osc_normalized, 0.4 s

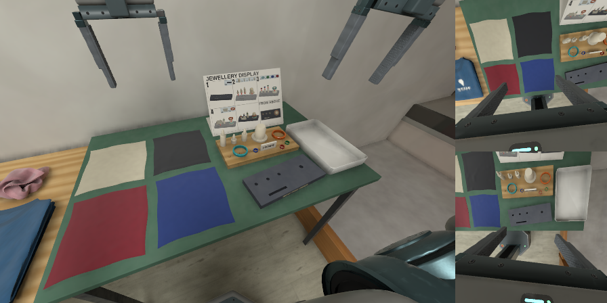R 427 -461 419, 8 13 -99, -19 -97 -14, 128. L 612 16 410, 0 0 -100, 0 -100 0, 128. Base. Head -20 43. Camera 132 -31 566, 68 -25 -68, -34 -94 0

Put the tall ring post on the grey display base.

[-0.047, -0.142, -0.253, 0.205, -0.057, -0.193, -1.00, 0.000, 0.000, 0.000, 0.000, 0.000, 0.000, -1.00, 0.000, 0.000, 0.000, 0.000, 0.000]
